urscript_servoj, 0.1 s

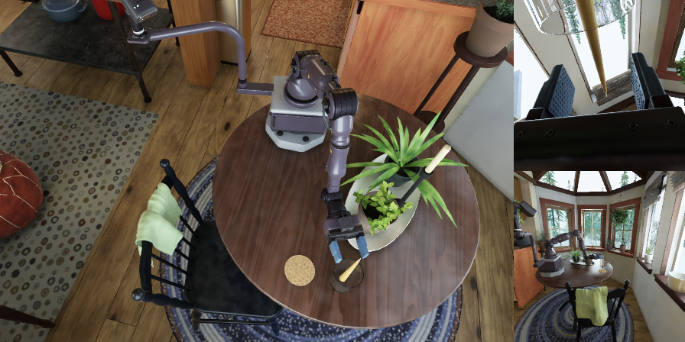R joints -14 62 0 102 -1 -73 0, 551 142 890, 97 25 -2, -25 97 0, 64. Camera 859 -102 1804, -52 -3 -86, -8 100 1
servoj([-0.2439, 1.0747, 0.0087, 1.7848, -0.0089, -1.2735, -0.0048])
rq_move(82)

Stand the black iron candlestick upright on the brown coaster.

servoj([-0.2400, 0.8696, 0.0111, 1.9362, -0.0098, -1.1309, -0.0015])
